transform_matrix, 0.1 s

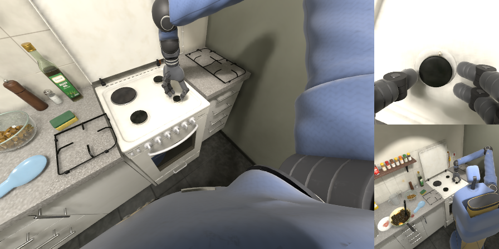R 669 -111 33, -3 -3 -100, 72 70 -4, 48, tips 0 -36 177, 15 35 178, -15 34 178. Base. Camera 126 -24 514, 55 -15 -82, -27 -96 0
matrix: -0.697 0.716 -0.029 0.669 0.717 0.696 -0.029 -0.111 0.000 -0.041 -0.999 0.033; gripper: 0.048; thumb: 0.000 -0.036 0.177; index: 0.015 0.035 0.178; middle: -0.015 0.034 0.178
base: 0.000 0.000 0.000

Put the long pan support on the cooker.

matrix: -0.697 0.716 -0.029 0.670 0.717 0.696 -0.029 -0.111 -0.001 -0.041 -0.999 0.039; gripper: 0.041; thumb: 0.000 -0.033 0.176; index: 0.015 0.032 0.178; middle: -0.015 0.032 0.178
